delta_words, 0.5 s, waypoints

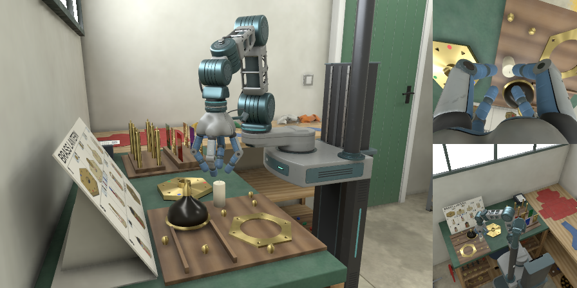R -2 269 828, 0 100 1, -23 1 -97, 45, tips 0 -32 157, 32 0 157, 0 32 157, -32 0 157. Base. Camera 394, 0 24 97, 100 1 0

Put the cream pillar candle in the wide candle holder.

R right 7 down 3 near 9 tipaway 0 close 1t500501500i499500500m500500500r500500500 B500500500
